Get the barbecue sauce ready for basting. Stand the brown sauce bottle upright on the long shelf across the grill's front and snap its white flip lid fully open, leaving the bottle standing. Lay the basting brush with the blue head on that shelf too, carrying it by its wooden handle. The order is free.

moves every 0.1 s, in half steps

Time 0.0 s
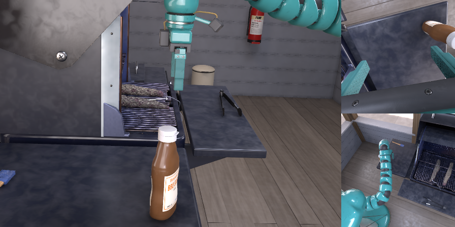C519 R504563497500600500505500400110e551506524

R504498497
R493494492496500503500
R478488481488498505494
R460480469481496510500
R446472461474496513493
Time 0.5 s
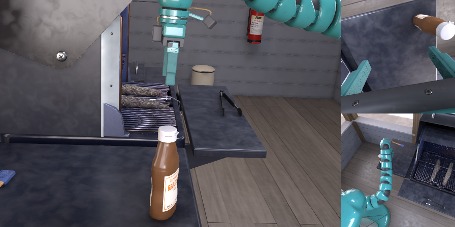C519 R498560493495599490508490401097e549506525

R437468452469494515500
R429466447467494518491
R425472441471494523500
R427480437479496525491e476520478
R441494433489500528500
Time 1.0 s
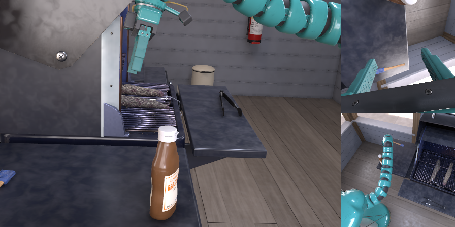C519 R478554479479592466516469406079e541508523

R459510432501506532497
R482516449505508528500
R503512470506506519500
R510508485506506515500
R514508487505506512500
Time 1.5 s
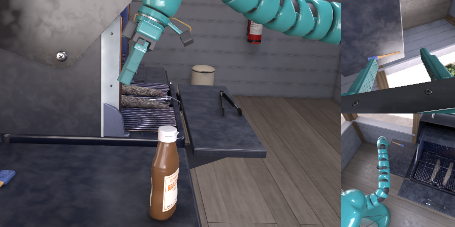C519 R475558469461588473516477404076e547512515

R514508483505504512500
R513506480505504512500
R513504484505506512500e525632395
R516508491503508511500e535638369
R525526504504514509500e551630357
